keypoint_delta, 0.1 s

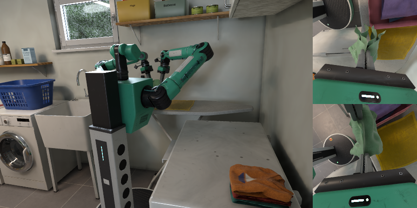R 24 270 1684, -23 96 16, 54 -1 84, 2. L -69 273 1743, 22 97 -14, 54 0 84, 2. Base. Camera 551, -2 26 97, 100 6 0

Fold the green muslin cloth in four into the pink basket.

R500500500498500496503500503 L500500500498500496503500503 B500500553
